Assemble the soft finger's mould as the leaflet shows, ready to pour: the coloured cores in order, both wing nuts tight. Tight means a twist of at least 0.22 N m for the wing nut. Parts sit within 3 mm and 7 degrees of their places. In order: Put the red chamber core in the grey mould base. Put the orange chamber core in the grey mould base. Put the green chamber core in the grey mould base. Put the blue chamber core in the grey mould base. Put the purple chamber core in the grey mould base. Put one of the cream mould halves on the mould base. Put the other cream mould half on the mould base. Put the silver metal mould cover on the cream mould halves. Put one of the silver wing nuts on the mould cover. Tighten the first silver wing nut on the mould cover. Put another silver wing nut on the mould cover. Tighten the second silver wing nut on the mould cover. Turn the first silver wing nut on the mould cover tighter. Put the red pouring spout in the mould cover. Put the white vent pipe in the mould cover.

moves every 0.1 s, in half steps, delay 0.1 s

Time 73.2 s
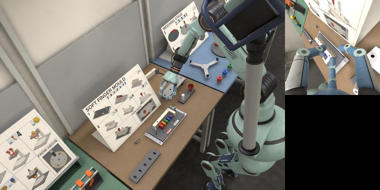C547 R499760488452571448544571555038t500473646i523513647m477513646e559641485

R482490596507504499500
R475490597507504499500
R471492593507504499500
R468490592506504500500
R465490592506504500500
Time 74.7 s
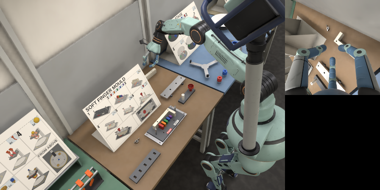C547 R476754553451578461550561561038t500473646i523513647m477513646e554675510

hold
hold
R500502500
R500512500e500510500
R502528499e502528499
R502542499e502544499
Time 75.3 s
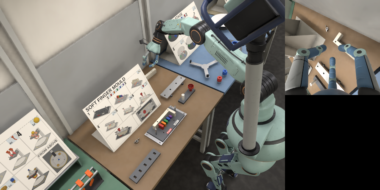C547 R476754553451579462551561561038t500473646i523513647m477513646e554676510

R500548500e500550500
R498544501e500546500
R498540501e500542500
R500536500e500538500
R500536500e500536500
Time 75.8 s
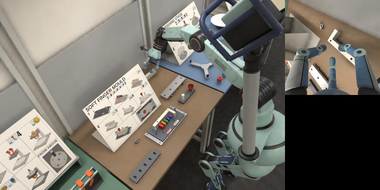C547 R476767553451579462551561561038t500473646i523513647m477513646e554688510

R500528500e502532499
Re502518499
R500500500
hold
hold
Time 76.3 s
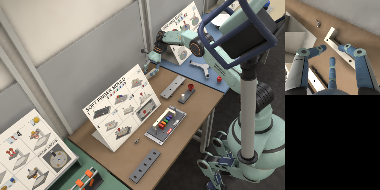C547 R476772553451579462551561561038t500473646i523513647m477513646e554694509

hold
R494516502
R488530505500498503500
R491534505
R497532503
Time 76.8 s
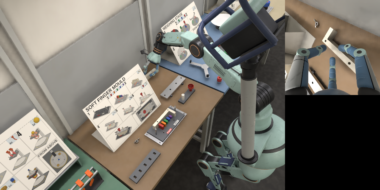C547 R475775554451578462550561561038t500473646i523513647m477513646e553698510

R500518500
R500506500
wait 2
Rt500512500i489494500m510494500
hold
Rt500512500i490494500m510494500
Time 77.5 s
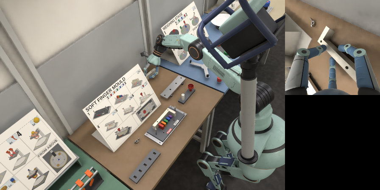C547 R475779554450578462549562561034t500475647i521512647m478513647e553701511

Rt500503499i496497498m504498498
Rt500505497i491495494m509495495
Rt500510494i485491490m515492491
Rt500511494i484491490m516491491
Rm516492491
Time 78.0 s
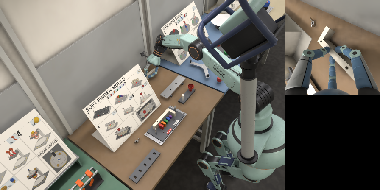C547 R474779554450578462549562561017t500485646i514508646m485508646e553701511

Ri484493491
Rt500508496
Rt500507497
hold
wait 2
R500498500
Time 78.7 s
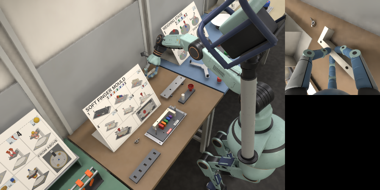C547 R475779554450578461549562561015t500487644i514507646m485508646e553701511

R500490500i483494491m517493491
R500472500
R500448500
R505426496t500503499i483495491m518494490
R512408487
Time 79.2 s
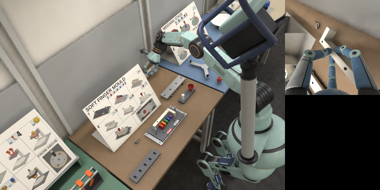C547 R475771554450578462549562561013t500489643i514507646m485507646e553697510

R530416470m518495490
R551438449498498501500
R565464435i482496490
R573486428496498501500t500502499m519495490
R575498424496496501500
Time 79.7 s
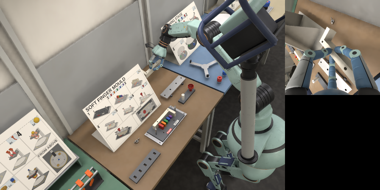C547 R487754542449577461548563561013t500489644i514507646m485507646e561673501

R575500424m518496491
R575502424497496500500
R575502424496496501500m518496490
R572502424t500501499
R571500420497496503500i482497491m519496490
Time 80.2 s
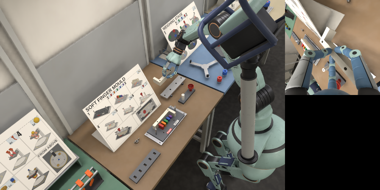C547 R507755521449575458546565561013t500489644i514507646m485508646e571655488

R564500415t500501500
R556502411496496501500t500501500
R544502406496496501500
R533502402496496501500
R516500398496496501500i482498491
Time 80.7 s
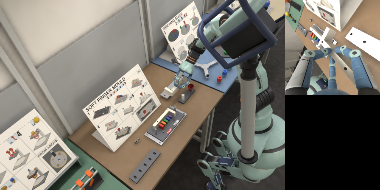C547 R522755496448573455543568560013t500489644i514507646m485508646e580644475

R497500398496496501500t500500501
R480500399497496503500
R464500402495496504500i481497491
R456498407m519497490
R450498409497498503500t500499500
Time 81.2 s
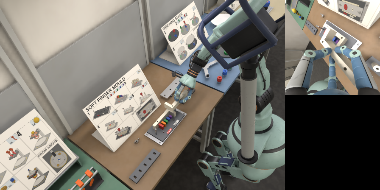C547 R518755468448570452539570559013t500489645i514507646m485508646e583639463

R449504412495498504500i481497490
R452516418m520496490
R462532436497498503500
R476548462m519496490
R486552483
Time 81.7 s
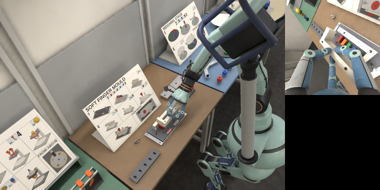C547 R506760447447568449537572558014t500488644i514508646m485508646e578640460

R495546497
R500530500
R500514500
hold
R500502500
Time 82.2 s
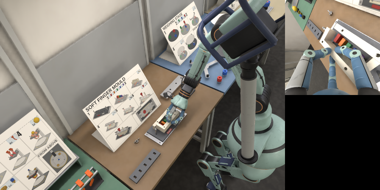C547 R505768446447568449537573558014t500488644i514508646m485508646e568645465

hold
hold
hold
R493500504496500493500
R488502507495502488500
R492508506496502493500
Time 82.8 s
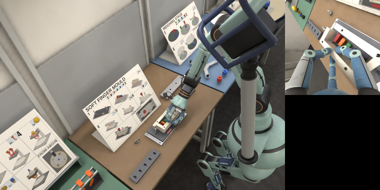C547 R505769446448568448538572557014t500488644i514508646m485508646e568645465

R497510503
R500510500
R500510500t500499501
R500510500
R500510500
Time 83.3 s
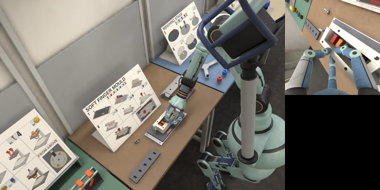C547 R504771447450569447541572556014t500488644i514508646m485508646e565647466

hold
hold
hold
R500500500i490498496m510498496
R500502500i499500500m500499500
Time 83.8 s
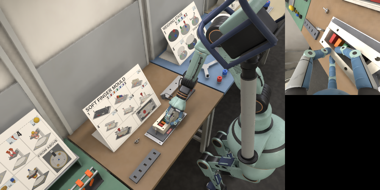C547 R504773447450569447541572556014t500488645i513508646m485508646e564648467

Rt500498500i502501500m498501500
Rt500495500i503503500m497502500
Rt500491501i507505500m495504500
Rt500491501i508506500m494505500
Rt500493501i508506501m497503500
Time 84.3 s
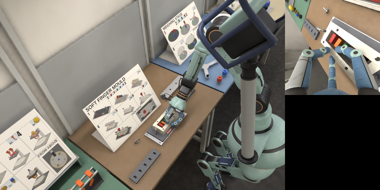C547 R504773447450569448541572556022t500483645i516508646m481510646e564648467

R500500500499500498500i507506501
Ri506506502
Ri505506502
hold
R500500500i504507503
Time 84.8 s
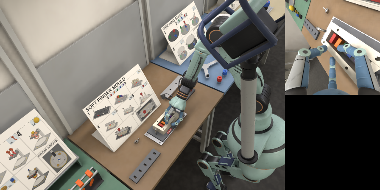C547 R504773447450569447541572556034t500476646i522511645m478513646e564648467

hold
R500500500
hold
Ri502506502
hold
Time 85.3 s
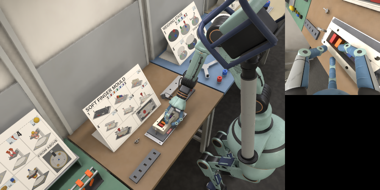C547 R504772447450569447541572556035t500476646i523512646m478513646e564648467

Ri501507502
hold
R498488501t500487500i513514501m490506500
R501464504t500479500i523520500m483510500
R503442519t500481500i523516498
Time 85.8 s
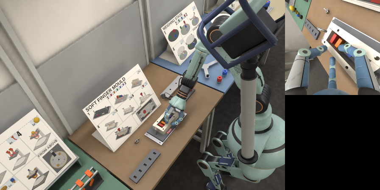C547 R504771447450569447541572556040t500473646i525516647m477514646e565647466

R506432542i511504499m490506500
R510442570497500500500i500495499
R511468590496498501500i495493500
R513488602494498502500
R512498605494498502500
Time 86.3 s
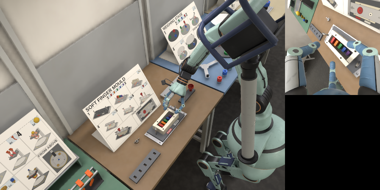C547 R506757462450568446541573555077t500455646i542525646m461523646e576642465

R514502603496498501500
R512502605496500501500
R512502605496500501500
R514502603496498501500
R514502603497498500500
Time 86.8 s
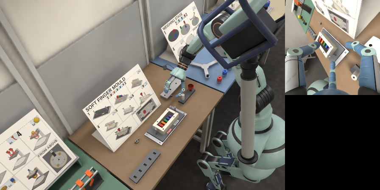C547 R510756491450564442539576551075t500455646i540523646m461523646e572649480

R514504606496500501500
R511516598496500501500
R511536588496500501500
R509552566
R504562539
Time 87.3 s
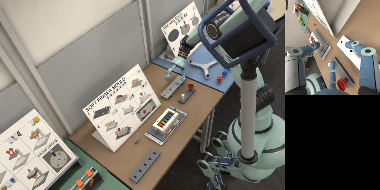C547 R513760518451562439538579548075t500454646i540523647m461523646e571662497

R500558516
R500546506
R498528501
R500514500
hold
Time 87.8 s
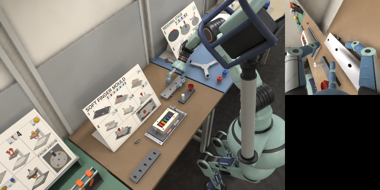C547 R514773523450561438538579548075t500454646i540523647m461523646e568672505

R500502500
hold
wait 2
R506510500
R511522501
R508526501
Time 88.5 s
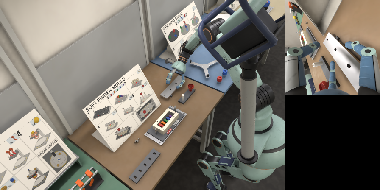C547 R514775523450561439538579548075t500454646i540523647m461523646e568673506

R503522500
R500514500
hold
hold
hold
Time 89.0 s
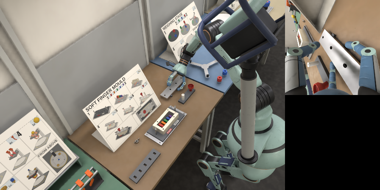C547 R515780523450561439538579548075t500454646i540523647m461523646e568676508

Rt500512500i490494500m510494500
hold
Rt500507500i494496500m506496500
Rt500502499i494497498m506497498
Rt500508497i484492495m516491495
Rt500516494i475486490m526486490
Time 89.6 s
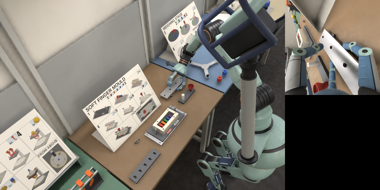C547 R515780523450561439538579548060t500465646i534519647m466519647e568676508

Rt500516494i473486489m527485489
Rt500509497i474489490m526489490
Rt500499501i478494493m522494493
Rt500486506i497503501m505506501
Ri496504502m505507502
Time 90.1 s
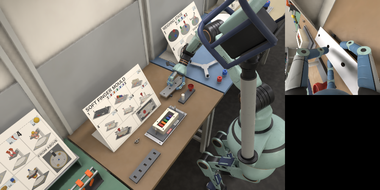C547 R515780523450561439538579548045t500479642i533511645m467511645e568676508

Ri495504502m506507501
Ri492503500m508503500
Ri490503499
Ri489502498m509500498
Ri488501498m510499498
Ri487500497m511498497
Ri486500497m512498497
R500496500i485500497m513497497
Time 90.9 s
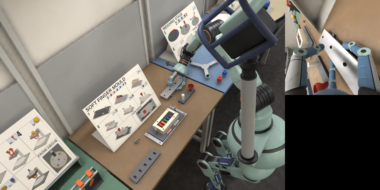C547 R515779523450561439538579548057t500467646i534518648m467519648e568676508

R500488500i484500496
R500472497i484499496m515496496
R500450497i484496496m516495496
R497434481i483495495m517495495
R491424458i482494495m518494495
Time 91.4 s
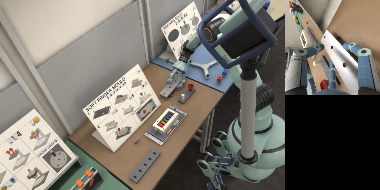C547 R515772523450561439538579548058t500467646i533521648m466519648e569672505

R484436435i482493494m519494494
R480460415i481493494m520494494
R479482403i480493494m521494494
R479490400i479493493
R479492400m522494493
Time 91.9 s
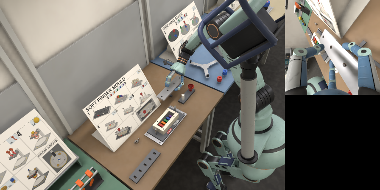C547 R510760501450562439538579548057t500467646i533519647m466518647e570657490

R477494402502500499500i478493493m523494493
R477494402i477493493m524494493
R477494399m525494492
R479494403500498500500i476493492
R480494407i475494492m526493492
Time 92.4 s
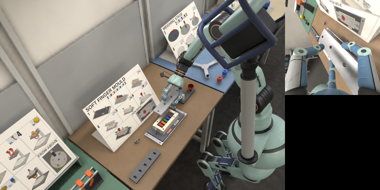C547 R504759473451563440539578549056t500467646i533517647m467518647e570649476

R480496415i474494491m527493491
R484498428500500500500
R488504445i473494491m528493490
R492510465i472494491m529493490
R496512480i471494490
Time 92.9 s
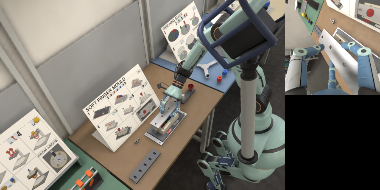C547 R499759453451563439539578549056t500467646i533517647m467517647e569645467

R499506493m530493489
R500500497i470494490m531493489
Ri469494490
Ri469494489m532492488
Ri468494489m533492488
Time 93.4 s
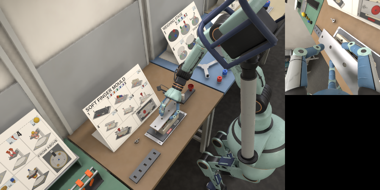C547 R499761451451563439539578549055t500467646i533517647m467517647e568646467

Ri467493488
Rm534492487
Ri466493488
R501502502i465493487m535492486
R500506503500502503500m536492486
R500510503i464493487
R501512502i463493486m537492485
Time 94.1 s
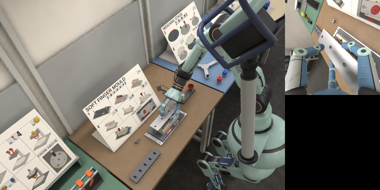C547 R499761452450562440538578549055t500467646i533517647m467517647e567646468

R501512502
R500510500i462493485m538492484
R500506500
Ri461493484m539491483
Rm540491483
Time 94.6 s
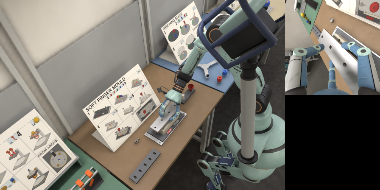C547 R499764452450562440538579549055t500467646i533517647m467517647e565648469

R500500500i460493484
Ri459493483m541491482
R500500500t500487500i469500488m531498488
R501502502t500481500i475504491m525502491
R501504502i478506492m523504492
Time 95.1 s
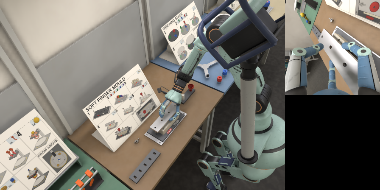C547 R499765452450562440538579549060t500461647i533519647m467518647e565648469

R501504502i480505492m521503492
R503502503i482504493m518503493
R503504503i484504495m516503494
Ri486505496m514504495
R504506505i488505497m512505497
